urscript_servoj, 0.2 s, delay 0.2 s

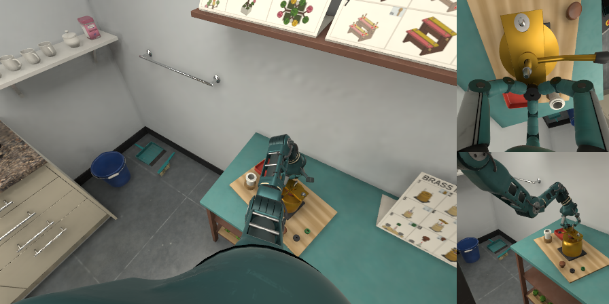R joints -2 37 59 -37 -81 -111, 603 -48 169, -1 1 -100, -40 92 1, 21, tips 0 -20 135, 16 9 135, -16 9 136. Torso joints 829. Base. Camera 101 28 918, 58 22 -79, 35 -93 0
servoj([-0.0306, 0.6384, 1.0285, -0.6421, -1.4094, -1.9348])
rq_move(219)
set_thumb([0.000, -0.020, 0.135])
set_index([0.016, 0.009, 0.135])
set_middle([-0.016, 0.009, 0.136])
set_torso([0.829])
set_base([0.000, 0.000, 0.0000])

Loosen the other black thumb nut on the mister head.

servoj([0.0470, 0.4982, 1.2851, -0.2459, -1.1273, -2.7679])
rq_move(241)
set_base([0.000, 0.000, 0.0002])
